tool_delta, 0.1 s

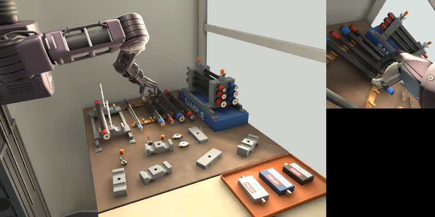R -86 438 987, 0 100 1, 94 -1 34, 37, tips 13 15 105, 20 64 106, 6 64 106, -8 34 55, -18 33 50. Base. Camera 529, -3 44 90, 100 7 0

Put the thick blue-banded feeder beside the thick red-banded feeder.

R500499499500500500500t500500500i500500500m500500500r500500500l501500499 B523493500
